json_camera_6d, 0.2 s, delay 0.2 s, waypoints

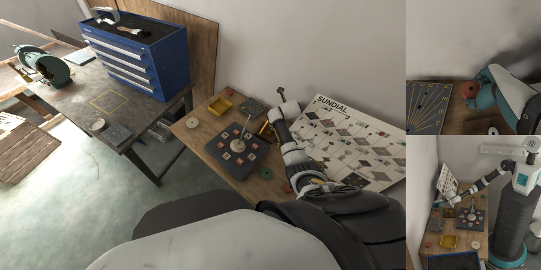R 438 -142 839, -21 11 97, 91 -34 23, 27, tips 15 17 124, 15 75 126, 6 44 68, -10 40 61, -21 40 55. Base. Camera 679, 0 -57 -82
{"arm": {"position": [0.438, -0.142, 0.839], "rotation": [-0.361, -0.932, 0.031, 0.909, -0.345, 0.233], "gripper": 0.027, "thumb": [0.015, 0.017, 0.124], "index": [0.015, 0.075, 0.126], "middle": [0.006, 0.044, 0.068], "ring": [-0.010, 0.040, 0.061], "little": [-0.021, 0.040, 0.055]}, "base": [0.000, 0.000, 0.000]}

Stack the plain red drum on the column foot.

{"arm": {"position": [0.417, -0.190, 0.749], "rotation": [-0.437, -0.899, 0.008, 0.863, -0.417, 0.284], "gripper": 0.013, "thumb": [0.016, 0.035, 0.120], "index": [0.017, 0.058, 0.122], "middle": [0.007, 0.044, 0.064], "ring": [-0.010, 0.041, 0.058], "little": [-0.021, 0.040, 0.054]}, "base": [0.000, 0.000, 0.000]}
